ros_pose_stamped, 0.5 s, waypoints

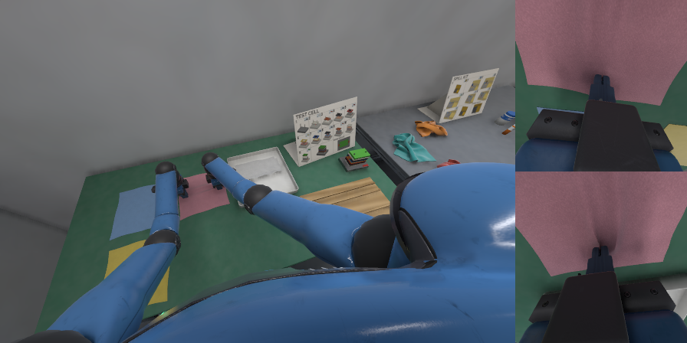R 608 35 814, 1 1 -100, 100 0 1, 2. L 612 216 814, 0 0 -100, -100 0 0, 1. Base. Head -17 54. Camera 98 -21 1613, 56 -17 -81, -30 -95 0
right_pose: {position: {x: 0.6084, y: 0.0352, z: 0.8139}, orientation: {x: 0.707, y: 0.707, z: 0.006, w: 0.001}}
right_gripper: {position: 0.0022}
left_pose: {position: {x: 0.6119, y: 0.2161, z: 0.8135}, orientation: {x: -0.705, y: 0.709, z: -0.002, w: 0.000}}
left_gripper: {position: 0.0013}
base: {forward: 0.0000, left: 0.0000, turn_left: 0.000}
head: {pan: -0.302, tilt: 0.951}

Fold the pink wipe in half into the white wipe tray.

right_pose: {position: {x: 0.6072, y: 0.0328, z: 0.8232}, orientation: {x: 0.707, y: 0.707, z: 0.002, w: 0.002}}
right_gripper: {position: 0.0000}
left_pose: {position: {x: 0.6118, y: 0.2165, z: 0.8216}, orientation: {x: -0.705, y: 0.709, z: -0.002, w: -0.001}}
left_gripper: {position: 0.0157}
base: {forward: 0.0000, left: 0.0001, turn_left: 0.000}
head: {pan: -0.303, tilt: 0.951}
